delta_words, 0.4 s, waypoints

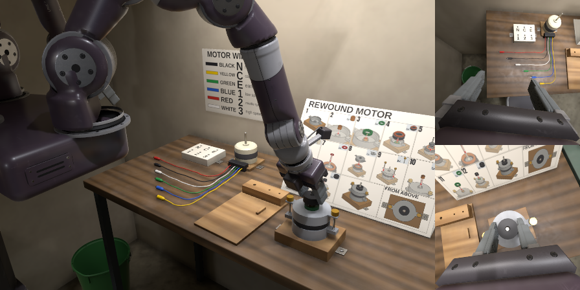R 204 438 751, 38 85 36, 68 1 -73, 41. L -374 278 1151, 39 87 31, 64 -1 -77, 94. Base. Camera 571, -2 37 93, 100 5 0

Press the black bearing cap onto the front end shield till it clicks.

R down 10 near 1 close 13 L right 0 tipaway 0 B500500500
